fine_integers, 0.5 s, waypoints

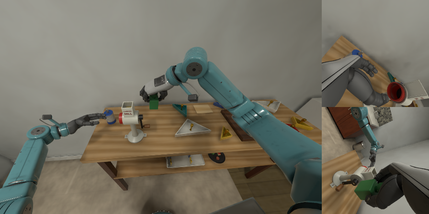R 493 -81 306, 46 1 -89, 13 99 8, 33, tips 15 23 124, 21 71 125, 4 71 125. L 570 193 169, -17 -99 0, -91 15 38, 62, tips 15 -9 124, 21 -85 126, 4 -85 125. Base. Head -14 41. Camera 127 -21 583, 73 -18 -66, -24 -97 0
49329,-8082,30598,1990,26554,575,3320,1524,2274,12381,2071,7068,12519,410,7121,12480,56996,19309,16942,12713,-10168,7888,6170,1483,-863,12403,2136,-8539,12552,438,-8528,12548,0,0,0,-2449,7157

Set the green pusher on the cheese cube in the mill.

53622,2805,33210,2449,26036,985,1855,1636,4079,11907,2027,5826,12230,434,6411,12286,56988,19332,16942,12686,-10144,7907,6168,1488,-853,12403,2132,-8561,12551,444,-8489,12550,3,-20,-2,-2442,7157
